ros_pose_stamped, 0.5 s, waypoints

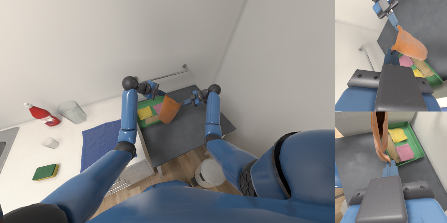R 618 -224 1024, 22 72 -66, 95 -2 31, 2. L 618 -76 1148, 26 -73 -63, -50 46 -74, 2. Base. Head -10 52. Camera 104 -13 1630, 60 -11 -79, -17 -98 0
right_pose: {position: {x: 0.6176, y: -0.2245, z: 1.0240}, orientation: {x: -0.605, y: -0.680, z: -0.376, w: 0.171}}
right_gripper: {position: 0.0019}
left_pose: {position: {x: 0.6175, y: -0.0762, z: 1.1483}, orientation: {x: -0.294, y: 0.855, z: -0.427, w: 0.007}}
left_gripper: {position: 0.0018}
base: {forward: 0.0000, left: 0.0000, turn_left: 0.000}
head: {pan: -0.176, tilt: 0.909}

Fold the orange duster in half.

right_pose: {position: {x: 0.6273, y: -0.2305, z: 1.0321}, orientation: {x: -0.594, y: -0.711, z: -0.359, w: 0.111}}
right_gripper: {position: 0.0031}
left_pose: {position: {x: 0.6119, y: -0.0609, z: 1.1291}, orientation: {x: -0.422, y: 0.817, z: -0.391, w: 0.033}}
left_gripper: {position: 0.0033}
base: {forward: -0.0002, left: -0.0001, turn_left: 0.000}
